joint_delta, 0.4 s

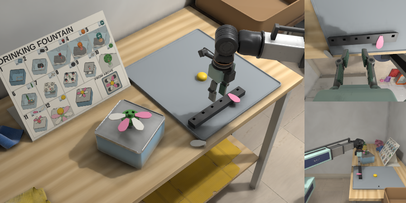R joints 47 94 104 104 0 -94 46, 507 -484 109, 0 0 -100, -100 4 0, 36. Torso joints 596. Base. Camera 1320 125 1109, -45 -52 -72, -76 65 0

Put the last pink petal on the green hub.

R555474464464499526426500 B500500500
